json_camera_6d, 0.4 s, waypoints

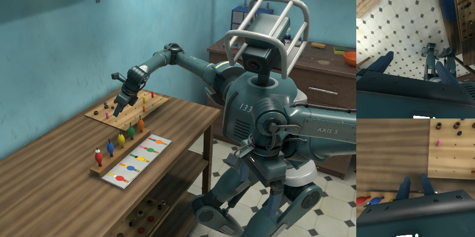R -255 -30 1355, -46 66 60, 32 -50 80, 29. L 183 173 739, 1 85 53, -33 -50 80, 110. Base. Camera 822, -2 -85 -53
{"right": {"position": [-0.255, -0.030, 1.355], "rotation": [-0.826, -0.563, -0.022, 0.322, -0.503, 0.802], "gripper": 0.029}, "left": {"position": [0.183, 0.173, 0.739], "rotation": [-0.944, 0.186, -0.272, -0.329, -0.497, 0.803], "gripper": 0.110}, "base": [0.000, 0.000, 0.000]}

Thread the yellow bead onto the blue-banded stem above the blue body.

{"right": {"position": [-0.249, -0.088, 1.496], "rotation": [-0.803, -0.595, 0.036, 0.400, -0.492, 0.774], "gripper": 0.029}, "left": {"position": [0.183, 0.173, 0.739], "rotation": [-0.944, 0.186, -0.272, -0.329, -0.496, 0.804], "gripper": 0.110}, "base": [0.000, 0.000, 0.000]}
